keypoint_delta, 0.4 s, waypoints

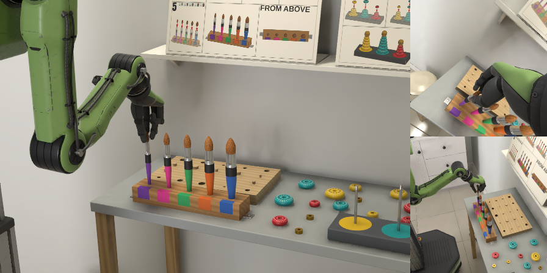R -164 532 1633, 0 100 0, 36 0 93, 12, tips 15 33 125, 24 59 126, 6 61 126, -10 40 63. Base. Camera 707, -1 31 95, 100 3 0

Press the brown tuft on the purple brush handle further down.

R503464502497501495501501506t500497500i500505500m500504500r500500503 B500500500
